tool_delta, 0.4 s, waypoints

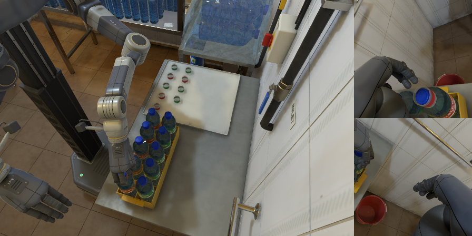R -347 638 181, 0 100 0, 92 0 -40, 96, tips 15 -12 123, 21 106 124, 4 106 125, -13 107 122, -28 104 102. L -191 762 300, 0 100 0, -16 0 99, 50, tips 15 -14 124, 23 -79 125, 6 -79 125, -9 -40 66, -21 -39 60. Base. Camera 995, -1 83 56, 100 1 0

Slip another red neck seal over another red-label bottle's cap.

R501500500500500500500 L453629482499500474499t500500500i500500500m500500500r500500500l500500500 B500500500
